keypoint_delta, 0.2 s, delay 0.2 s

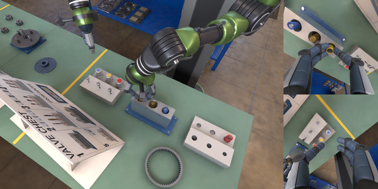R -173 455 503, -1 100 3, -35 -3 94, 32, tips 0 -25 145, 12 24 147, -12 24 147. L 17 528 329, 5 100 -1, -100 5 0, 10, tips 0 15 146, 12 -13 147, -12 -13 147. Base. Camera 1490, 3 84 53, 100 -4 0

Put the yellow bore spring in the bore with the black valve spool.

R500500500502500496498500504t500500500i500500500m500500500 L500501500492501500506500500t500504500i500496500m500496500 B500500500
